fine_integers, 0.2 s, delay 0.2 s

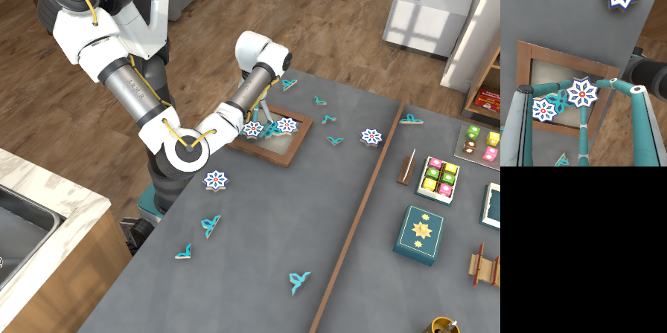R 314 66 47, 0 0 -100, -97 24 0, 60, tips 0 -34 199, 30 18 199, -35 20 199. Base. Camera 726 -734 967, -29 56 -78, 89 47 0
31364,6646,4722,19370,-24694,13,6038,0,-3431,19870,3029,1814,19925,-3487,1993,19944,0,0,0

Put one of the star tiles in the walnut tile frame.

31501,6426,4233,20021,-24286,11,4573,0,-3032,19795,2268,1667,19821,-2431,1404,19745,0,6,0
